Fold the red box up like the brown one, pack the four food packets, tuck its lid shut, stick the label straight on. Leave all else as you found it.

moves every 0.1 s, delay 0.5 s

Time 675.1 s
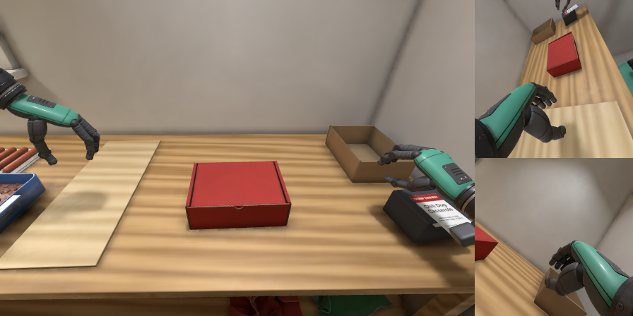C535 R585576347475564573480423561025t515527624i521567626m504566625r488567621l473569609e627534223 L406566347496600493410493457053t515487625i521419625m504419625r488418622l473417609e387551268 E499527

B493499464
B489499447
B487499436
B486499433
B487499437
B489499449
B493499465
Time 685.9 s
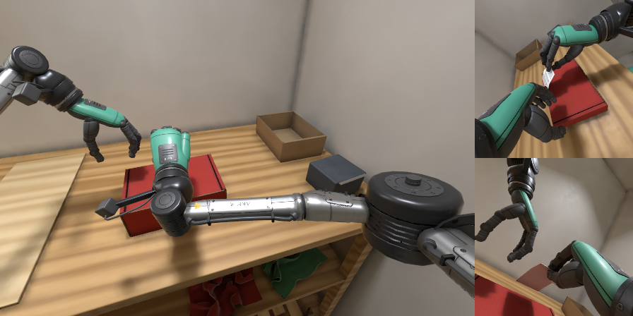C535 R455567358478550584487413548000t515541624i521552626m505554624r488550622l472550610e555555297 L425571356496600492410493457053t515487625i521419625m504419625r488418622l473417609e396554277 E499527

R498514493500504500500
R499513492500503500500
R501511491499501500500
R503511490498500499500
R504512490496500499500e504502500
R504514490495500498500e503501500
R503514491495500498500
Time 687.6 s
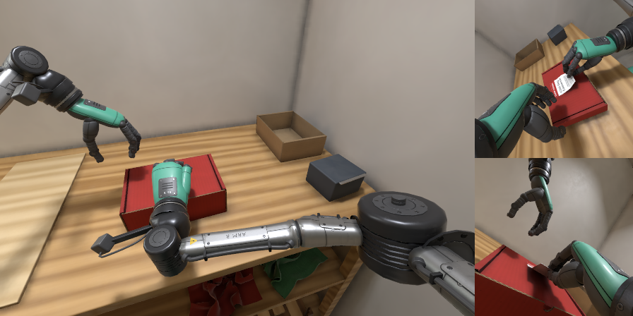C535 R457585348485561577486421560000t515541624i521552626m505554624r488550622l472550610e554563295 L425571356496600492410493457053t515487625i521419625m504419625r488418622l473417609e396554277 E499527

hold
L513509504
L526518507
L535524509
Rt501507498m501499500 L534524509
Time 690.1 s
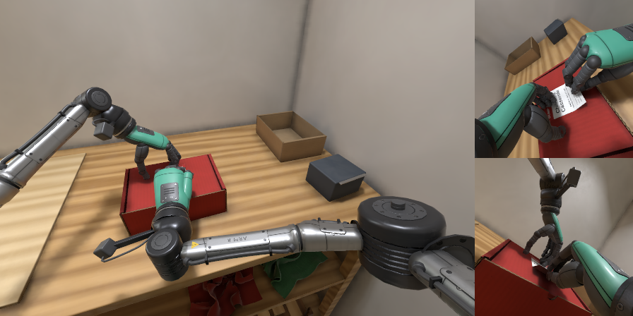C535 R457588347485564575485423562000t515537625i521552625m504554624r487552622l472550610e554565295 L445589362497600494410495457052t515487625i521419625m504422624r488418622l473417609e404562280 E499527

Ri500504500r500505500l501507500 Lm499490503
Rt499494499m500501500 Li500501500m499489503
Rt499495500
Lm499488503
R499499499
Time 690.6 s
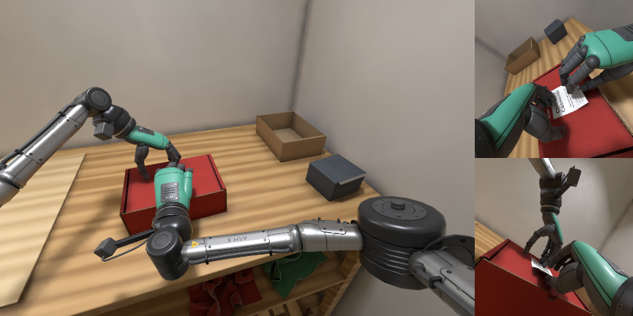C535 R457588347485564575485423562017t516530624i521562625m504563625r488562622l472562610e554565295 L445589362497600494410495457052t515487625i521418625m504422625r488418622l473417609e404562280 E499527

Rt499497501 Lm500487503
hold
R501500497t500499501e500497501 Lm500487503
R502500494t500499501
R504500492t500500501 Lm499486503
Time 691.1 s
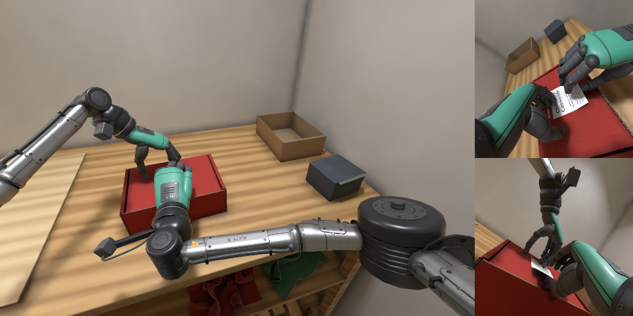C535 R457588347485564576485423562022t515527623i521564625m504564625r487565622l473566610e554564295 L445589362497600494410495457052t515487625i521419625m504421625r488418622l473417609e404562280 E499527

R504500491t500502500
R504500491t501503500
R504500491 Lm500486502
R505499490
R505498489t500501500 Lm500485502
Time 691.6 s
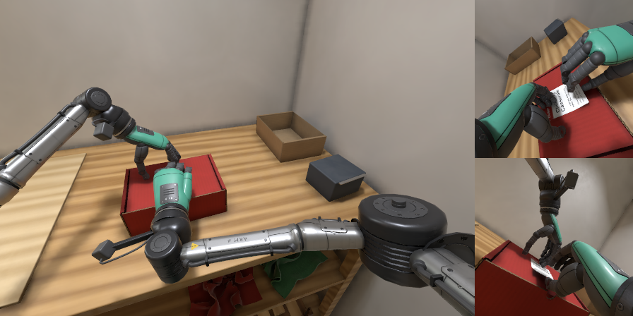C535 R458587345485564575485423562024t514526624i521564625m504564625r487565622l473566610e554564295 L445589362497600494410495456052t515487625i521419625m504420625r488418622l473417609e404562281 E499527

R503498490
R502499495e500497501
hold
Lm499485502
hold
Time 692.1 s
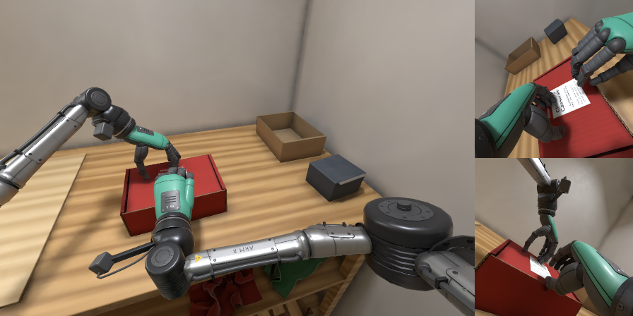C535 R460587339485564575485423562021t515529624i521564625m504564625r487565622l473566610e556565295 L445589362497600494410495456053t515487625i521419625m504420625r488418622l473417609e404562281 E499527

hold
hold
R501501503
Lm500485503
R501501503
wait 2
R512487499t500494500i500506500m500506500r500506500l500506500 L501503499
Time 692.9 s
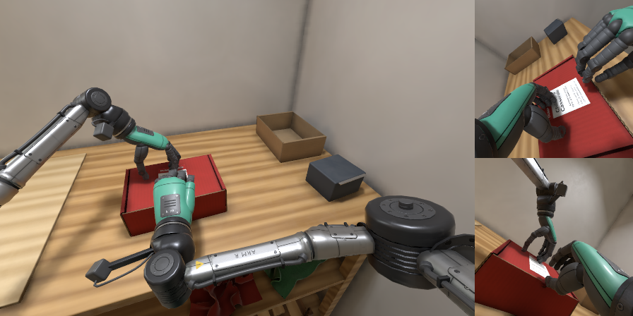C535 R460586338485564575485423562020t515529624i521564625m504564625r487565622l473566610e557564295 L445589362497600494410494456053t515487625i521419625m504419625r488418622l473417609e404562281 E499527

R525473497t500489500i500512500m500512500r500510500l500511500 L502498497m499484502
R534466499t500484500i500516500m500517500r500514500l500515500e534483502 L503494495
R537471504t500482500i500518500m500518500r500517500l500518499e536482499 L503492495m500492500
R539475511t500481500i500518500m500517500r500518500l500517498e539483495 L502492493m500505499
R540478515t500486500i500514500m500513500r500515500l500513497e541484491 L503495490m501513499
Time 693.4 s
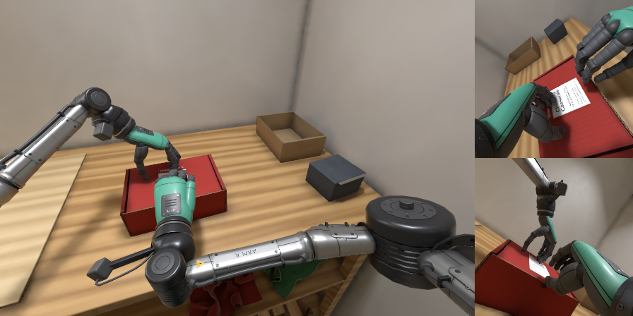C535 R461586338485564575485423562021t515529624i521564625m504564625r487565622l473567610e557564295 L445589362497600494410495456053t515487625i521419625m504419625r488418622l473417609e404562281 E499527

R541481518e541486488 L504501487m501513498
R541485519e540486486 L504503488
R542488521e539487483 L503505490m500504499
R542490522e537488480 L503506492
R543491523e534489478 L502509495
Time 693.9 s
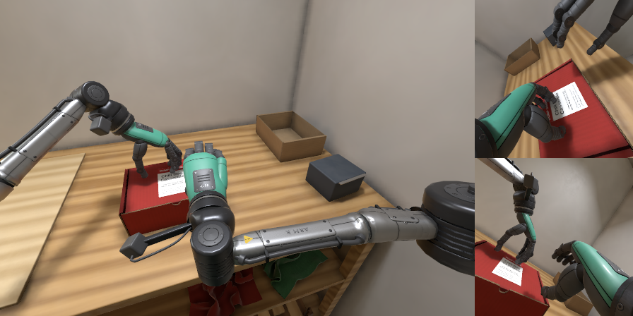C535 R480571340485564575485423562073t515503625i521591625m504590625r487591622l473593608e577555293 L446586358496600493410493457057t515487625i521419625m504410627r488418622l473417609e402562279 E499527

R540492521e530492478 L501510496
R526496514e519495486 L502498493
R510499506 L504487486
L507489479
L508499477
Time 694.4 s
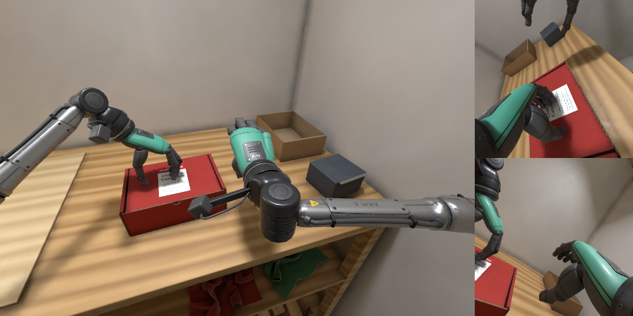C535 R501565351485564575485423562079t515500625i521594625m504594625r487594622l473595607e597549284 L448588354496600492410493457053t515487625i521419625m504419625r488418622l473417609e400564276 E499527

L506510483
L503514493
L500511499
L500506501
R500500500 Lm500499501
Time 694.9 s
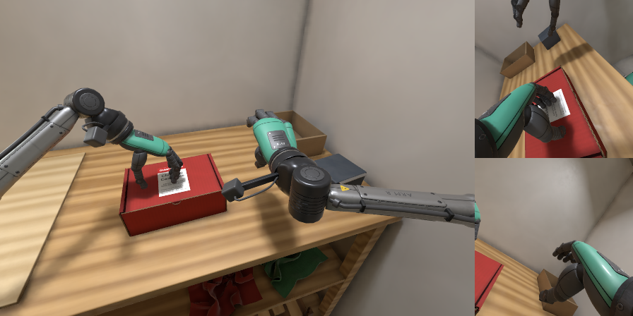C535 R508563355485564575485423562079t515500625i521594625m504594625r487594622l473595607e602547280 L451586346495600493410493457053t515487625i521419625m504419625r488418622l473417609e396565272 E499527

L499504500
Lm500498502
hold
Lm500497502
hold
Lm499497502
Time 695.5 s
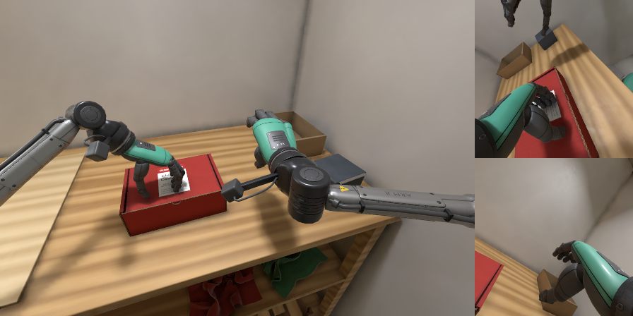C535 R508563355485564575485423562079t515500625i521594625m504594625r487594622l473595607e602547281 L451589345496600493410494457052t515487625i521419625m504420624r488418622l473417609e395567270 E499527

hold
Lm499497502
R499500500 Lm499496502
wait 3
R500500501 L499490501t500506500i500495500m500489501r500495500l500495500
L497476500t500511500i500489500m500482501r500489500l500493499
L485464495t500513500i500488500m501483499r500488500l501492498
L471463489m501494499l500493498
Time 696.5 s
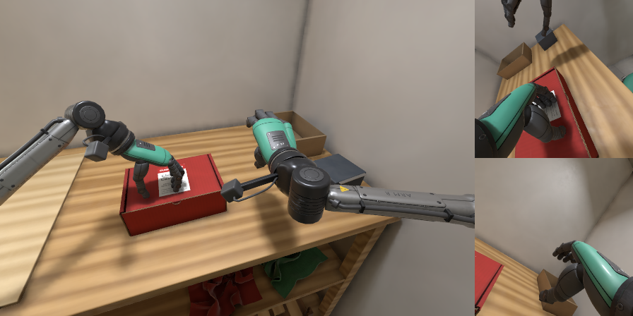C535 R507563355485564575485423562079t515500625i521594625m504594625r487594622l473595607e602547281 L451589345496600493410494457052t515487625i521419625m504420625r488418622l473417609e395567270 E499527

L461462485m500501499l500494498
L458464484l500497499
L455470482m500502500l500499500
L452478481e478485477
L450483480
L449483480
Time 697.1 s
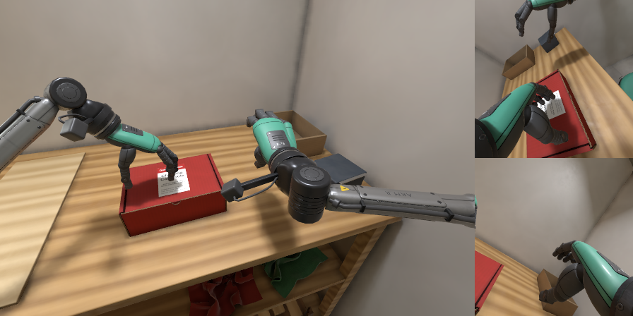C535 R507563354485564575485423562079t515500625i521594625m504594625r487594622l473595607e602547280 L444576342496600493410493457080t515500625i521407625m504403626r487406622l473407608e391561269 E499527

L449483480
L452484481
L469490487
hold
hold
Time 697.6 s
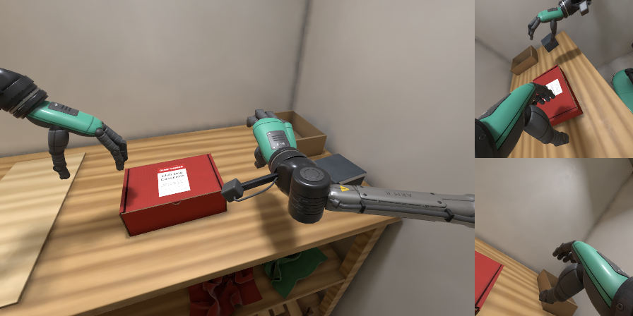C535 R508563354485564575485423562079t515500625i521594625m504594625r487594622l473595607e602547280 L420563332496600493410493457080t515501625i521407625m504405625r487406622l473406607e381554258 E499527

L501500501
hold
hold
hold
hold
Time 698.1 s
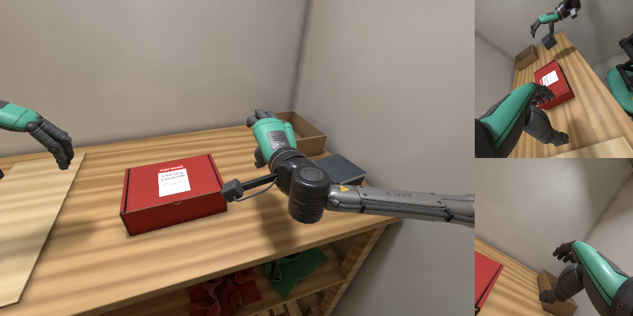C535 R508563355485564575485423562079t515500625i521594625m504594625r487594622l473595607e602547281 L405558326496600493410493457080t515501625i521407625m504406625r487406622l473406607e377551252 E499527

hold
hold
hold
hold
hold
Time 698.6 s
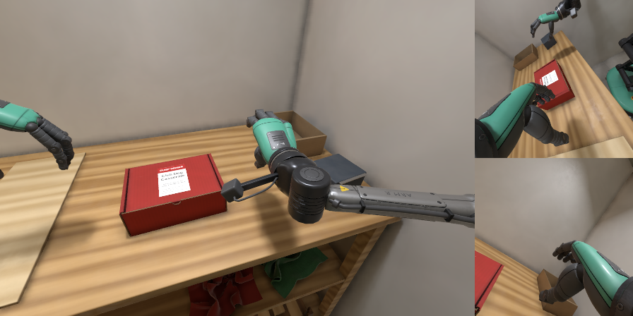C535 R508563354485564575485423562079t515500625i521594625m504594625r487594622l473595607e602547281 L405558326496600492410493457080t515501625i521407625m504406625r487406622l473406607e377551252 E499527

hold
hold
hold
hold
hold
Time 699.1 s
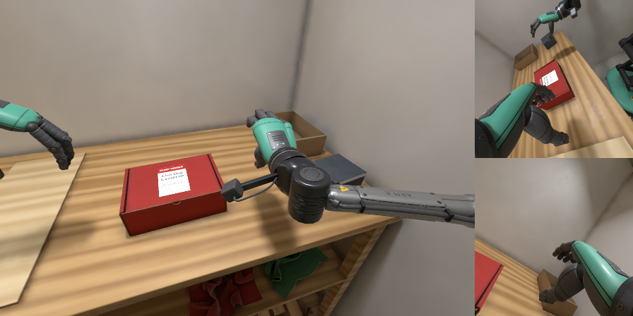C535 R508563354485564575485423562079t515500625i521594625m504594625r487594622l473595607e602547281 L405558326495600492410493457080t515501625i521407625m504406625r487406622l473406607e377551252 E499527

hold
hold
hold
hold
hold
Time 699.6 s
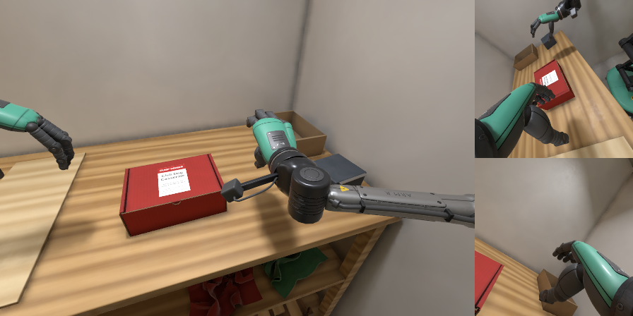C535 R508563354485564575485423562079t515500625i521594625m504594625r487594622l473595607e602547281 L405558326495600492410493457080t515501625i521407625m504406625r487406622l473406607e377551252 E499527

done
